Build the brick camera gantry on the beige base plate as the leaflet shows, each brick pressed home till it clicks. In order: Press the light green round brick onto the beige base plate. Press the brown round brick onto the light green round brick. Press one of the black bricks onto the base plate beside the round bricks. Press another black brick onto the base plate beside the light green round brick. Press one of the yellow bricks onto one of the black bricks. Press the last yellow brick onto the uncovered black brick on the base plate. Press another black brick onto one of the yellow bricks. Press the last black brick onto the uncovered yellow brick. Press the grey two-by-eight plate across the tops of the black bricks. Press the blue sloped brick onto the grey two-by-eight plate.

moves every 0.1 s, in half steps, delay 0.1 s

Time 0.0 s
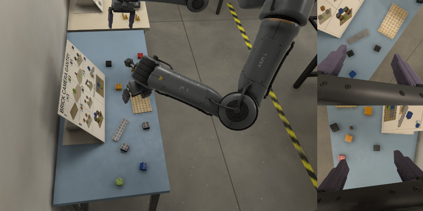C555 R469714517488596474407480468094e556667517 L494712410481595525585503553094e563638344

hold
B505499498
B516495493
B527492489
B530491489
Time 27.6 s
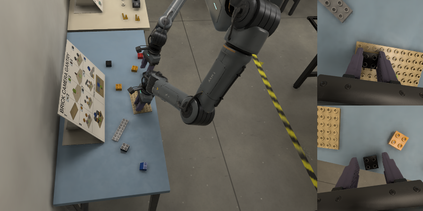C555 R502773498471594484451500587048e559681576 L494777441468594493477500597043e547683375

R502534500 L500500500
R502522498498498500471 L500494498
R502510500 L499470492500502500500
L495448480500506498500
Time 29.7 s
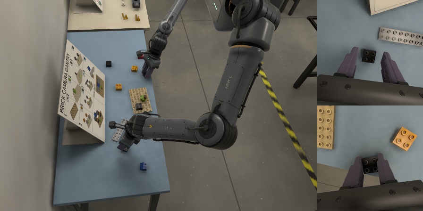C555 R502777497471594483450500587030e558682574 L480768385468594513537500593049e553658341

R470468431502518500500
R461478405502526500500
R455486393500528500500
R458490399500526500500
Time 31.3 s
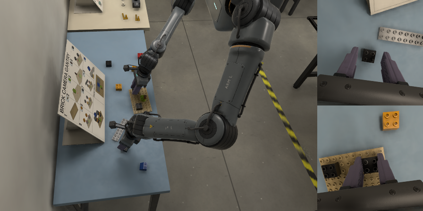C555 R488774465468594492477500597030e548692544 L480768385468594513537500593049e553658341

R502510498e501502496
R500508500
R500510502
R500512502
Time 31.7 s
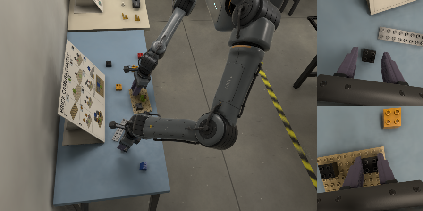C555 R489775465468594492477501597030e549692543 L480768385468594513537500593049e553658341

R501516504
R501518504
R503520504 L500500500
R503522504
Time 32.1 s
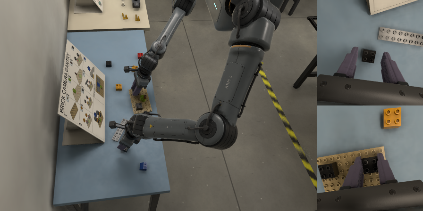C555 R489776465467594492477501597031e548692543 L480768385468594513537500593049e553658341

hold
hold
R500508502
R500496502
R500494502
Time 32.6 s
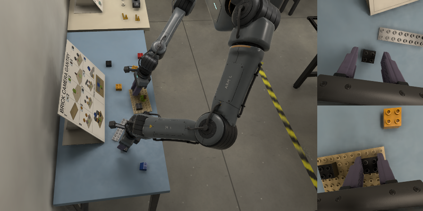C555 R489776465468594492477501597030e548692543 L480768385468594513537500593049e553658341

hold
R500500502
R500504502500498500500
R500508500
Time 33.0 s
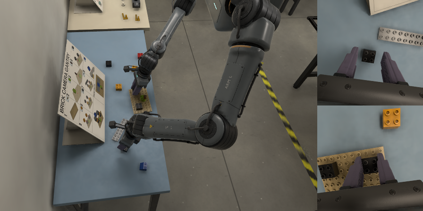C555 R489775465468594492477501597030e548692544 L480768385468594512537500593049e553658341

R500510500
R500512500
R502516502
R502518502
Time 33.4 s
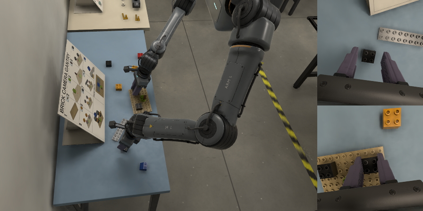C555 R489776465468594491476501597030e548692544 L480768385468594513537500593049e553658341

R502522502
hold
hold
R502508502
R500498500
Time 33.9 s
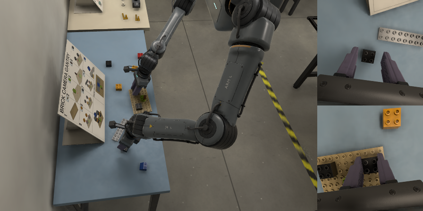C555 R489776465468594491476501597030e548692544 L480768385468594513537500593049e553658341

R500494498
R499494496
R499500496500502500500
R500504500
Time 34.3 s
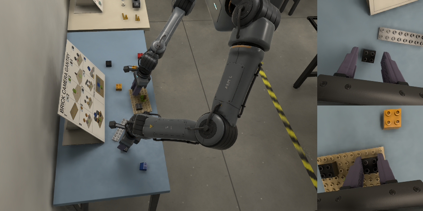C555 R489775464468594492477501597030e548692543 L480768385468594513537500593049e553658341

R500508500
R500510500
R500510500
R500514502
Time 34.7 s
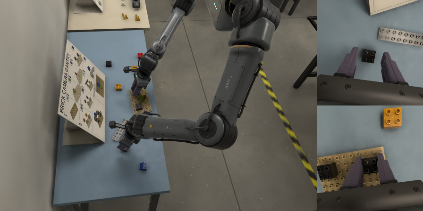C555 R488776465468594492477501597030e548692543 L480768385468594513537500593049e553658341

R500516502
R500514502
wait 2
R500508500500500500515
R500502500500500500512
hold
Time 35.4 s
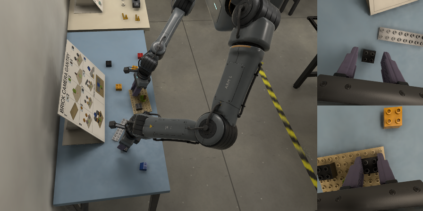C555 R488777465467594492477500597030e547692543 L480768385468594513537500593049e553658341

hold
hold
hold
hold
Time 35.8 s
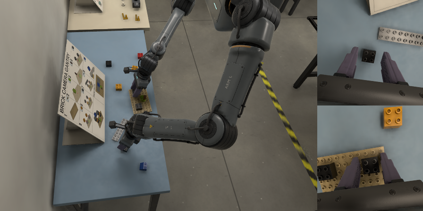C555 R488777465468594492477500597042e547692543 L480768385468594513537500593049e553658341

R500496500
R494478501e509500505
R483458506500502500500
R456454518500508500500
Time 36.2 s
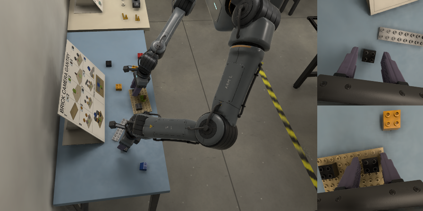C555 R488774465468594492477501597042e548692543 L480768385468594513537500593049e553658341

R427460528500512502506
R413474530501514504500
R417490530501516504500
R439504525498512502500
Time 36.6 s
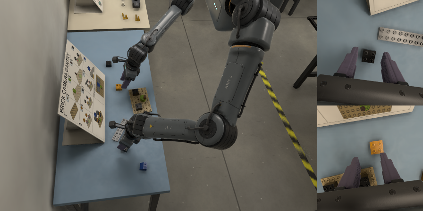C555 R470766472465594496488500599048e544691542 L480768385468594512537500593049e553658341

R464512515498506502500
R485510506
R494504501500502500500e503502494
R500500500
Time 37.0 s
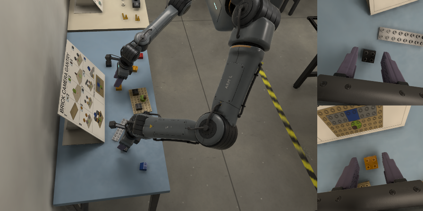C555 R464768474464593496491501600048e542691541 L480768385468594513537500593049e553658341

hold
R500502502
R500514500
R502526498502498500500
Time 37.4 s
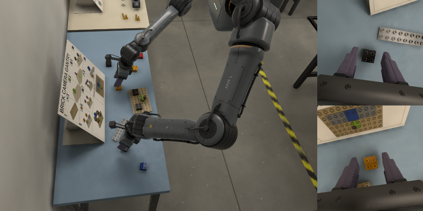C555 R465769474464593496491501600048e543691540 L480768385468594513537500593049e553658341

R504534497
R502540498500498502500
R502534498
R502522500500498500500
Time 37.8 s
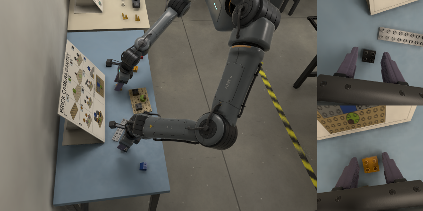C555 R465777473464593497490500599048e541691538 L480768385468594512537500593049e553658341

R502510500
hold
hold
R500500500500500500471
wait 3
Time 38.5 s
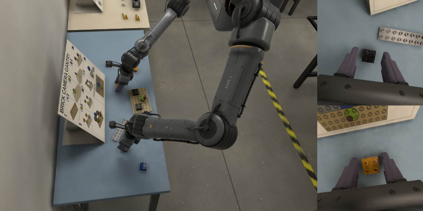C555 R465778473464593496489500599048e540691538 L480768385468594513537500593049e553658341

hold
hold
hold
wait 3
R505480495502492498500
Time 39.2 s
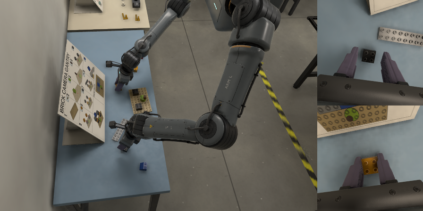C555 R465778473464593496489500599031e540691538 L480768385468594513537500593049e553658341

R514460486503480495500
R523460475505466493500
R532470465507452491500e505502495
R533480461505446489500
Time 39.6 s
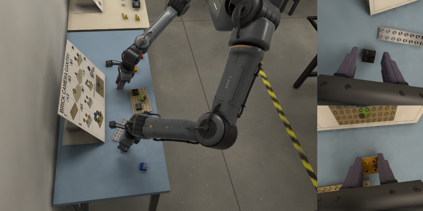C555 R469771469469595493469497595031e541691539 L480768385468594513537500593049e553658341

R537488459505444489500
R535490459503442492500
R535492461501442494500
R535494461499444494500e494500483
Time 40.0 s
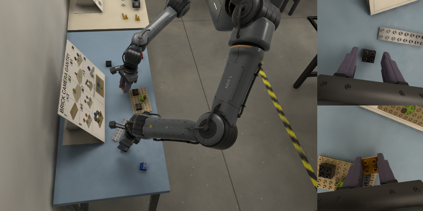C555 R477768460480597484432497573031e539691537 L480768385468594512537500593049e553658341

R537496461497444494500e489498481
R537496459495444497500e468490490
R535494461494444499500e459486494
R535494463492444499500e453482494
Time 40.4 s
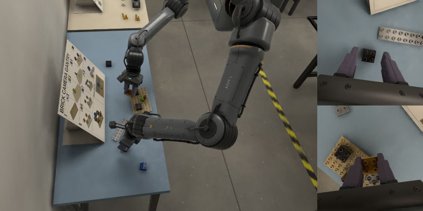C555 R485767451491597476407500537031e534689534 L480768385468594512537500593049e553658341

R537496463492444499500e447476493
R533496463490446499500e444474492
R532496465488450502500e448474491
R525496474490462501500e457476494
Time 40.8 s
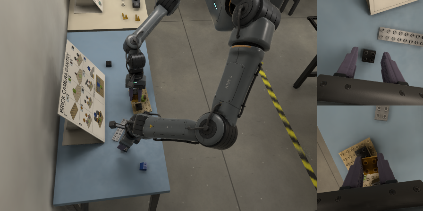C555 R493766443502595468400501495031e522684533 L480768385468594512537500593049e553658341

R514498486494476501500e467480496
R507506493496488501500e477486495
R503512495498494500500e485490494
R502514498e491494495
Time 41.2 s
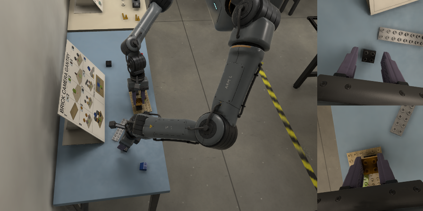C555 R496767440507593465402500478031e517680532 L480768385468594512537500593049e553658341

R500510498e492496497
hold
R500502500
hold
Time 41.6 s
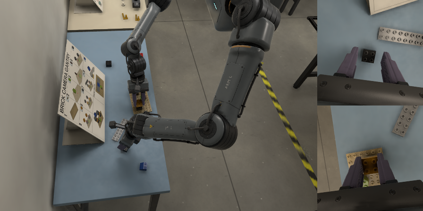C555 R496769439507593465402499478031e516680531 L480768385468594513537500593049e553658341

hold
R500504500
R500508502
R500510502
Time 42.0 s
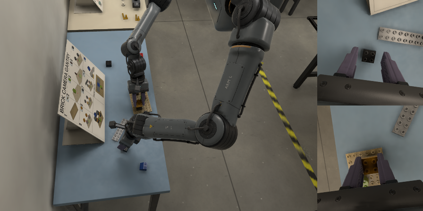C555 R496770439507593464402499478031e516680531 L480768385468594513537500593049e553658341

R500510502e491494493
R500510500e487490494
R498508498e491494493
R502510502
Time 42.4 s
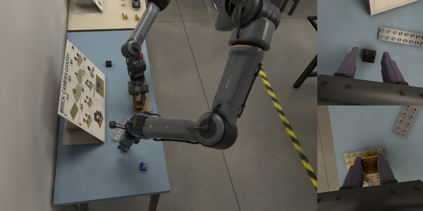C555 R496771439507593465402499478031e514678530 L480768385468594513537500593049e553658341

R502514502
R502516502
R504514501
hold
hold
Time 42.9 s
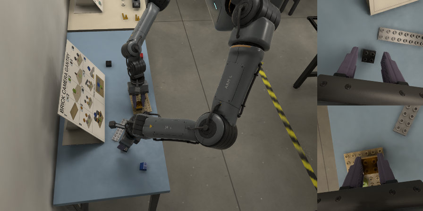C555 R496772439507593464402499478031e514679530 L480768385468594513537500593049e553658341

R502508502502500500515
R500502500502500500512
hold
hold
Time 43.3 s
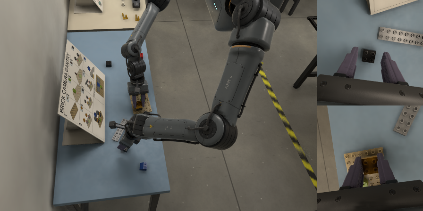C555 R496772439508593465402500478037e514679530 L480768385468594513537500593049e553658341

R502500500
R502494500
R499470504500502500500
R496446513502508498500
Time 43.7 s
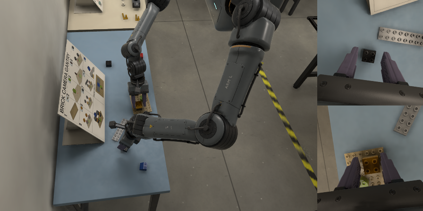C555 R497769440507593465402500478043e514678531 L480768385468594512537500593049e553658341

R491440536508528497500
R490450558513546494506
R492474572515556494500
R490496574513560494500
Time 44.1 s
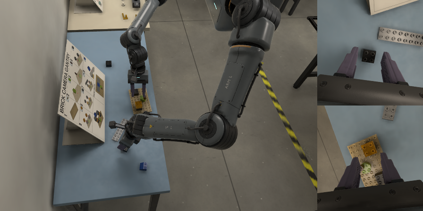C555 R494759451501596471400504509043e515678542 L480768385468594513537500593049e553658341

R490508574512560496500
R488514574512560498500e538514543
R488514572508560499500
R488514572506562501500
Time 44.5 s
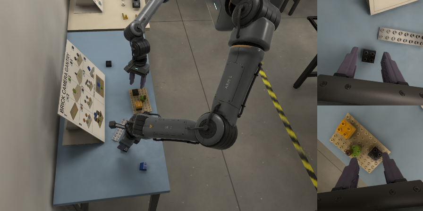C555 R492761467492598480416504554049e523681552 L480768385468594513537500593049e553658341

R488514574506560503500
R488514572505560505500
R488514572503560506500
R488512574501560508500
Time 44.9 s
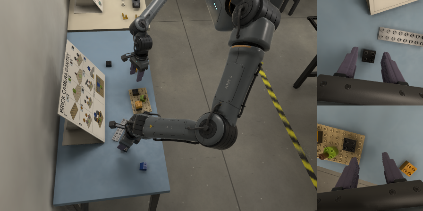C555 R489764484482598490449499586049e532681562 L480768385468594513537500593049e553658341

R488512574501560510500
R490512572499560510500
R490512570497558510500
R489510566496554513500e532488538
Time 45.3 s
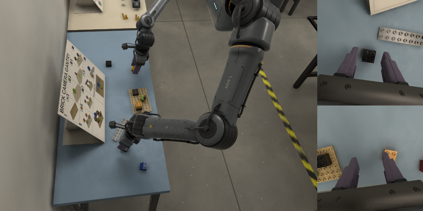C555 R487767500473596500494498600049e539679572 L480768385468594513537500593049e553658341

R491508554496542513500
R495506537497528508500
R496504517499514504500
R499502504
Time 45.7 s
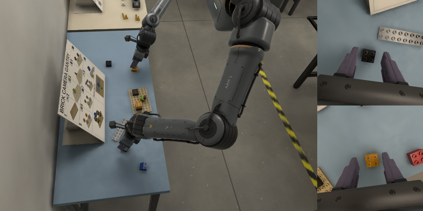C555 R486768509467594505517500598049e543677576 L480768385468594513537500593049e553658341

R500500500
hold
R500502500
R500512500
R500524500
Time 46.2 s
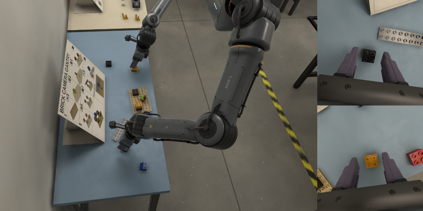C555 R486769509467594505517500599049e542677576 L480768385468594513537500593049e553658341

R500536500
R500540498
R498532500
R498522500
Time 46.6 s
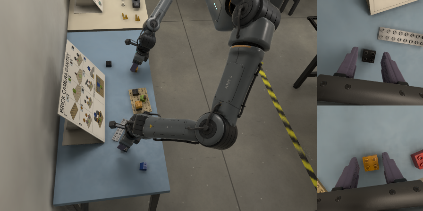C555 R485776509467594505517500599049e541678573 L480768385468594512537500593049e553658341

R500512500502500500500
R502504500
hold
R500500502500500500471
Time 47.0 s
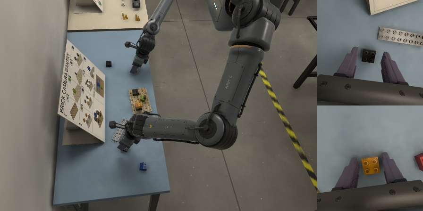C555 R485779509467594506517499599049e540679572 L480768385468594512537500593049e553658341

R500500500
hold
hold
hold
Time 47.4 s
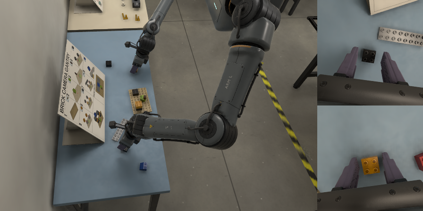C555 R485779509467594506517499599035e540679572 L480768385468594513537500593049e553658341

hold
hold
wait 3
R501486480500494500500
R504472457500488500500
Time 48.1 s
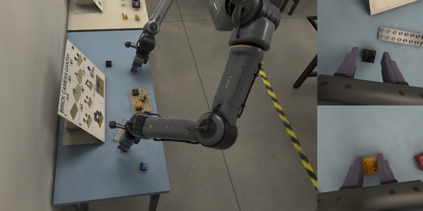C555 R485778509467594506517499599031e540679572 L480768385468594513537500593049e553658341

R504470429500482500500
R505472406500476498500
R507474394500474498500
R507476392500474500500
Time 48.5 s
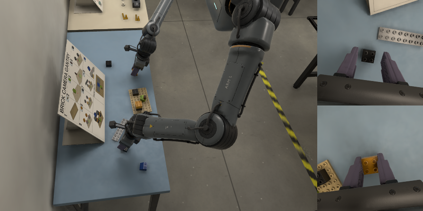C555 R486772491467594501501500600031e536682564 L480768385468594512537500593049e553658341

R508478396500474500500
R507478406500476500500
R507484430498482500500e490510459
R504492457498488500500e496506474
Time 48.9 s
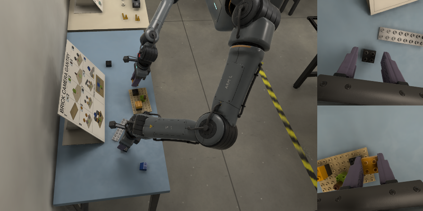C555 R488767469467594494482500598031e531685552 L480768385468594512537500593049e553658341

R501502478500494500500e494502485
R498510488500496502500e492500489
R499512494
R502510500
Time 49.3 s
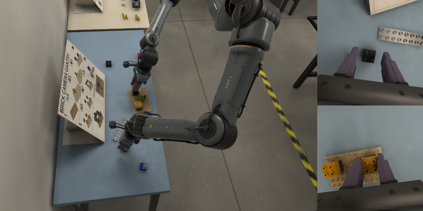C555 R488768464467594493477500597031e530685549 L480768385468594512537500593049e553658341

hold
R500502500
hold
hold
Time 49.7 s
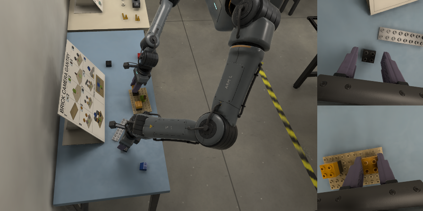C555 R488769464467594493477500597031e530685549 L480768385468594513537500593049e553658341

R502504500
R502508500502500498500
R500510500
R500510500
R500510500
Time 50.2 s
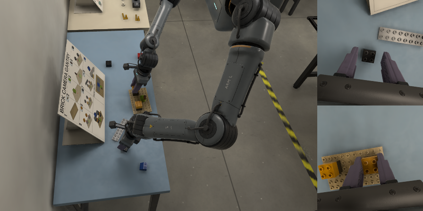C555 R488771464468594493477499597031e530685548 L480768385468594512537500593049e553658341

R500510502
R500510502
R500512502
R500516502
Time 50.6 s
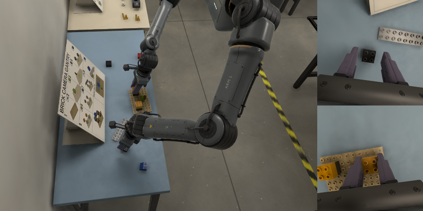C555 R488772464468594493477499597031e530685547 L480768385468594513537500593049e553658341

R500514502
hold
hold
R500508502500500500515 L500512500
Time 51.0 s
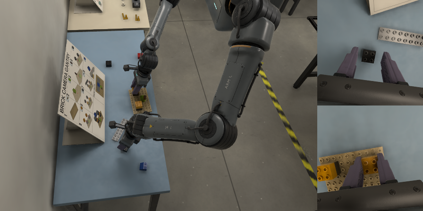C555 R488772464468594493477499597031e530685547 L480768385468594513537500593049e553658341

R500502500500500500512 L500526500
L502536502500502500500
R500500500 L502540500
L502534500
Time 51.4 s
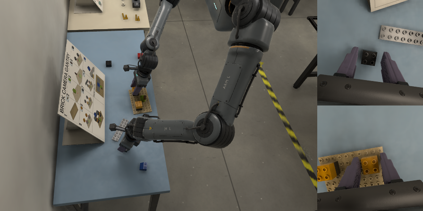C555 R488773464468594493477499597043e529685547 L480776385468594513537500593049e552662344

R500492500 L500522500500500500471
R498470502 L500510500
R491448511500502500500
R473440536500504500500
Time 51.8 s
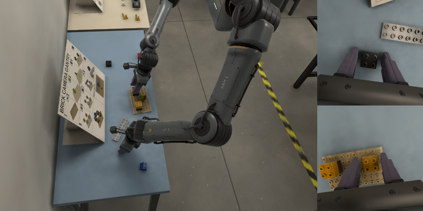C555 R488766465467594493478500598043e531685550 L480779385468594513537500593049e551663346

R452448559500504500506
R436476580500506500500
R429504587500508502500 L498500500
R429518589500508502500e495482537
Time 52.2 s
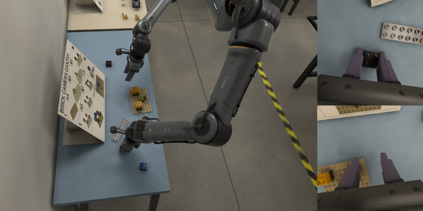C555 R475760482467594495482499598043e532682559 L480779385468594513537500593031e551663346

R428520589500506500500e494482533
R429520589500506500500e490480530
R428520589500508502500
R431520586498508502500
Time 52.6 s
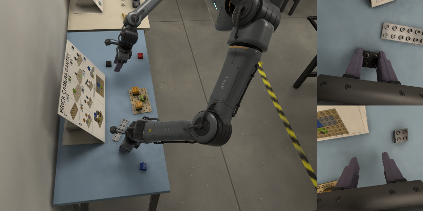C555 R461764499466594496487500599049e531679564 L480779385468594513537500593031e551663346

R437518581498506502500
R449514566500504502500
R466510543500504500500
R484504518
